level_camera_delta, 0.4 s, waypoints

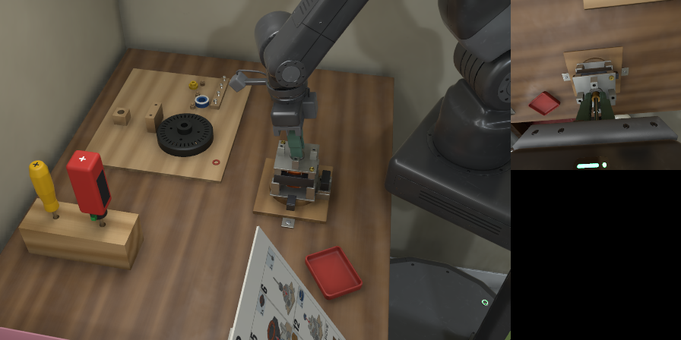R 82 715 788, 18 98 -3, 19 0 98, 14. Camera 1633, 1 70 71, 100 -1 0

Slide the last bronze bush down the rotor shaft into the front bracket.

R500495500500500500497
